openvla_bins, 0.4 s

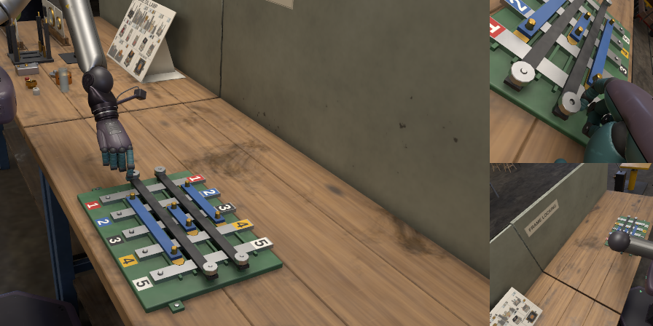R -310 23 1391, -5 89 45, 50 41 -76, 42, tips 15 10 114, 14 90 115, 6 44 75, -10 40 66, -21 39 59. Base. Camera 702, 5 -89 -45

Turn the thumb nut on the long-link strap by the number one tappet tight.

145 120 145 128 128 128 97 128 128 128 128 125 127 128 128 128 128 128 128 128 128 128 128 128 128
